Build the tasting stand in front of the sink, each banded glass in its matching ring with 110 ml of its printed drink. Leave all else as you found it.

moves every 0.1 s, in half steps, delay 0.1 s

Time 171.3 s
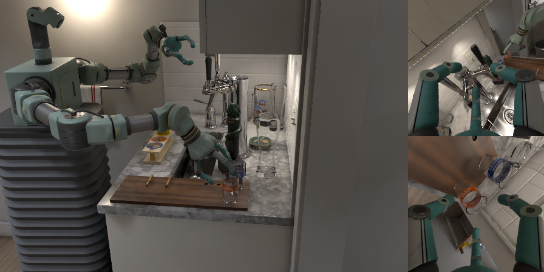C522 R514639527561579507578439509090t500447647i546526647m454527647e411594501 L483567640565521427426500433060t500538647i533481647m467481646e425603729

R500534502
hold
L496498502
hold
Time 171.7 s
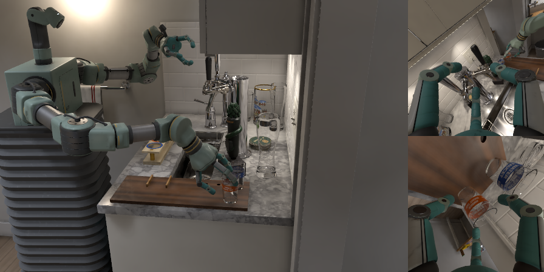C522 R515649527561579507578439509090t500447647i546526647m454527647e411597501 L483567640565521427426500433060t500538647i533481647m467481646e425603729

hold
hold
hold
R498496504
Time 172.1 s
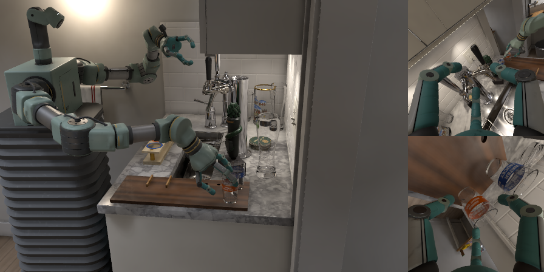C522 R515649527561579507578439509090t500447647i546526647m454527647e411598502 L483567640565521427426500433060t500538647i533481647m467481646e425603729

hold
hold
hold
R496496502
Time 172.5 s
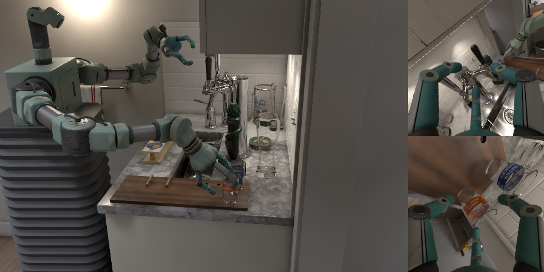C522 R515649527561579507578439509090t500447647i546526647m454527647e411598502 L483567640565521427426500433060t500538647i533481647m467481646e425603729

hold
hold
Ri486492500m514492500
Ri493496504m507496504
